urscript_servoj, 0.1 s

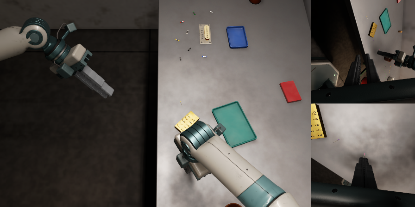R joints 42 113 -52 139 95 -71 -81, 290 -505 34, 2 1 -100, -92 -38 -2, 0. L joints 96 -1 -85 75 128 -64 51, 512 -281 171, -37 -60 -71, -19 -70 69, 13. Torso joints 610. Camera 7 -387 1050, 45 -4 -89, -11 -99 -2
servoj([0.7250, 1.9679, -0.9069, 2.4217, 1.6652, -1.2369, -1.4200]) # right
rq_move(255) # right
servoj([1.6706, -0.0245, -1.4918, 1.3108, 2.2253, -1.1196, 0.8914]) # left
rq_move(228) # left
set_torso([0.610])

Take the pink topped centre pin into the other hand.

servoj([0.7943, 1.9598, -0.8904, 2.4040, 1.8010, -1.1773, -1.5979]) # right
rq_move(250) # right
servoj([1.6695, -0.0277, -1.4931, 1.3105, 2.2236, -1.1167, 0.8930]) # left
